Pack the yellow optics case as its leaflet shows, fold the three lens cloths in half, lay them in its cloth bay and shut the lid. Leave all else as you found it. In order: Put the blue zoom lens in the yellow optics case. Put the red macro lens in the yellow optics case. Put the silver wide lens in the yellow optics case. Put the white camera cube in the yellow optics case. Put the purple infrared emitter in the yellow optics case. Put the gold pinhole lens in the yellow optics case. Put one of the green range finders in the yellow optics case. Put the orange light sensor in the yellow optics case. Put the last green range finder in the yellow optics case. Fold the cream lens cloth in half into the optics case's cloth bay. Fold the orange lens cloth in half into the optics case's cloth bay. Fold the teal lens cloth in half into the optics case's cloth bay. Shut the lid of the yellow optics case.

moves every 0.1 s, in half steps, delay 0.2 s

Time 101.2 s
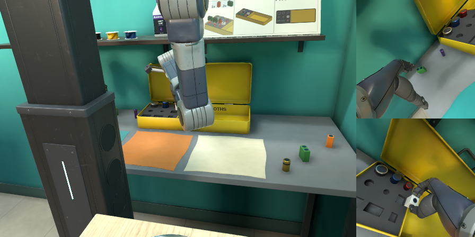C524 R494601520502600504529495596023t515527624i524565626m506565625r490543556l478542551e510575421 L402596534500600500449500414096t515512623i521394624m504394625r487393622l472396602e408575447

R496508500
hold
hold
hold
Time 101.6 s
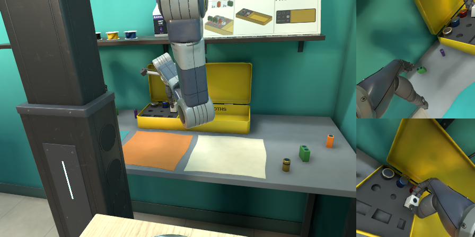C524 R490604522501600505529495596023t515527624i524565626m506565625r490543556l478542551e510575423 L402596534501600500449500414096t515512623i521394624m504394625r487393622l472396602e408575447

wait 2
R501500497
R501500497500498500500
R502500495501498502500
R502500495501498502500
R500502496501498502500
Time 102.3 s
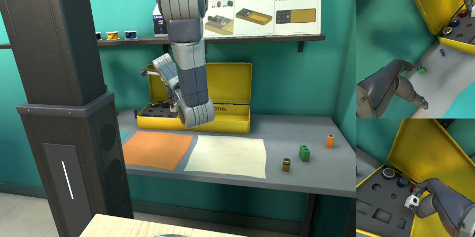C524 R490604522501600505528495596023t515527624i524565626m506565625r490543556l478542551e510575423 L402596534501600500449500414096t515512623i521394624m504394625r487393622l472396602e408575447

R501506497
R501510497
R501500497500500500500
hold
